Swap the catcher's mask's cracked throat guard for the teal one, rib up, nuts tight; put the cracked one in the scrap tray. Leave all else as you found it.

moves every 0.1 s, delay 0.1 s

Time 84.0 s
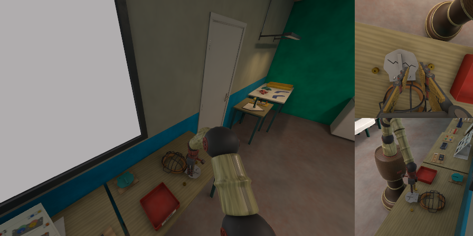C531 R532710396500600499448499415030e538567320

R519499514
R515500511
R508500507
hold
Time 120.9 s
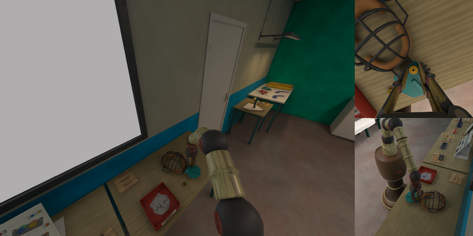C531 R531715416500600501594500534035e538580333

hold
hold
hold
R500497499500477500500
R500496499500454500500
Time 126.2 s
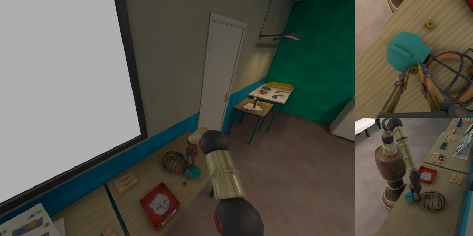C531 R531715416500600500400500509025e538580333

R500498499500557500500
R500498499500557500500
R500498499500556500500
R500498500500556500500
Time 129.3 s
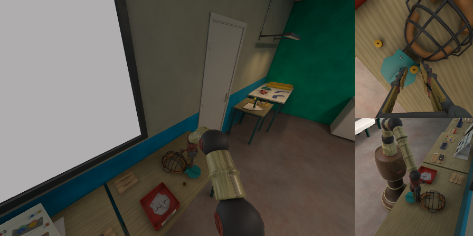C531 R531714416500600500468500595038e538579333

R501498499500443500500
R500499499500443500500
R500499499500443500500
R500498499500443501500
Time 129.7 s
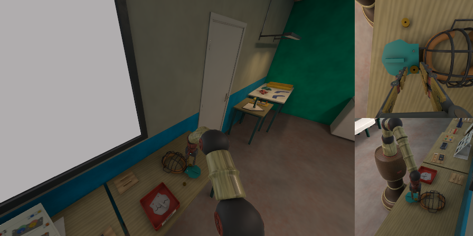C531 R531714416500600500409500541038e538579333

R501498499500443501500
R501498499500443500500
R500499499500443500500
R500498499500443500500
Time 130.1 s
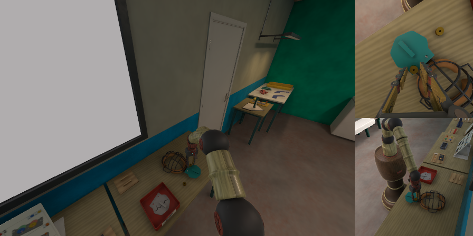C531 R531714416500600499408500461038e538580333

R500498499500443500500
R500498499501442500500
R500499499500442500500
R501499499500443500500
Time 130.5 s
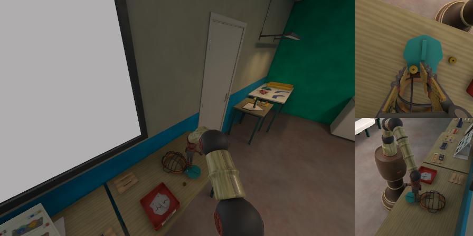C531 R531714416501600500466500406038e538579333

R501499499500443501500
R501500499500443501500
R500500499500443500500
R500501499500443500484
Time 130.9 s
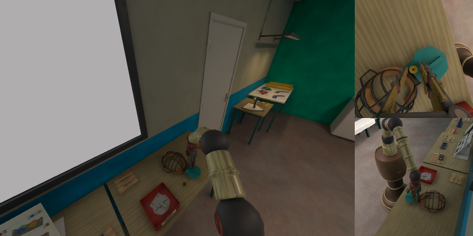C531 R531714416500600500546500411038e538580333

R500500499501443500500
R501500499501447501500
R500500498500466500500
R500500498500487500500
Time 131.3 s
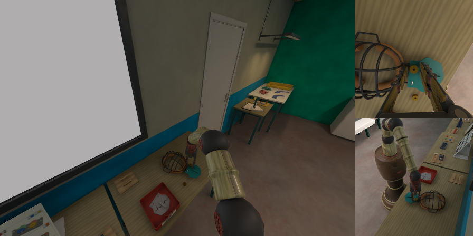C531 R531715416500600501596500472038e538580333

hold
R501498499500500500500
hold
hold
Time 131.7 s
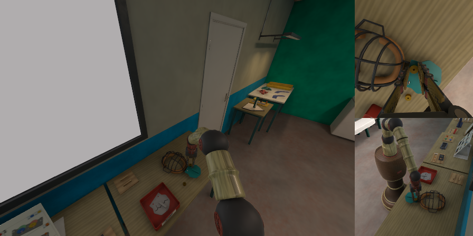C531 R531715416500600500599500483025e538580333

R501498499500523500500
R501498499500545500500
R501498499500556500500
R501498499500556500500
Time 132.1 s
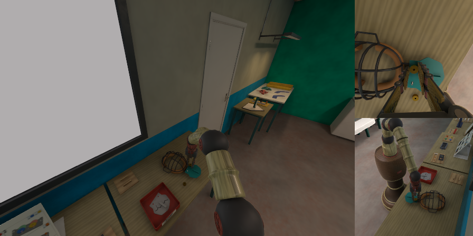C531 R531715416500600500589500454025e538580333

R500498499500557500500
R500498499500557500500
R500498499500557499500
R501498499500557499500
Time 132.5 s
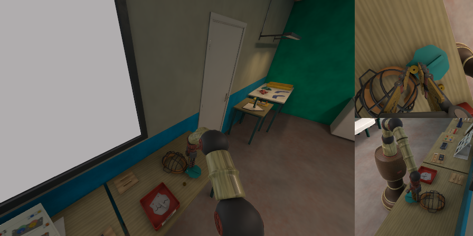C531 R531715416500600500527500404025e538580333

R500498499500556500500
R500498499500556500500
R500498499500557500500
R500498499500557500500
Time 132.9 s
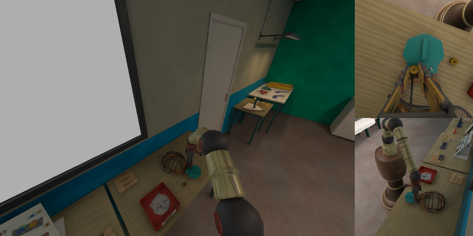C531 R531715416501600500449500414025e538580333

R500498499500557500500
R500498499500557500500
R500498499500557500500
R500498499500556500500
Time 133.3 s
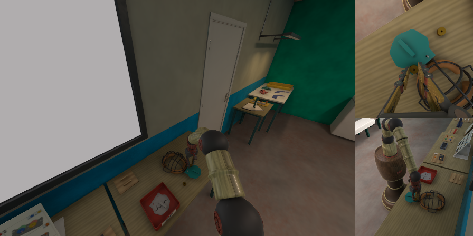C531 R531715416500600499402500479025e538580333

R500498499500556500500
R500498499500557500500
R500498499500557500500
R500498499500557499500
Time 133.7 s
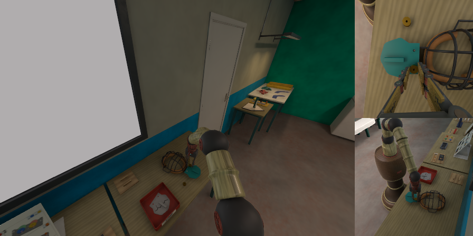C531 R531715416499600500417500556025e538580333

R500498499500557499500
R500498499500556500500
R500498499500556500500
R500498499500557500500
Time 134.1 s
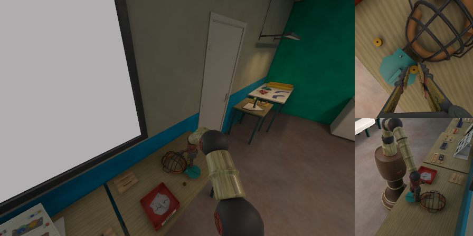C531 R531715416500600500484500599025e538580333

R500498499500557500500
R500498499500557500500
R500498499500557500500
R500498499500553500512
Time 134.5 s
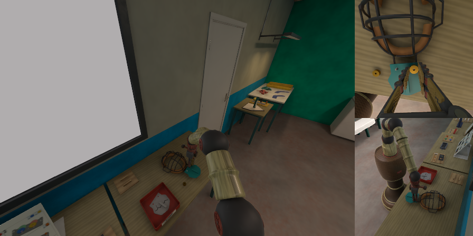C531 R531715416500600500561500579025e538580333

R501498499500537500500
R501498499500518500500
R501498499500506500500
hold
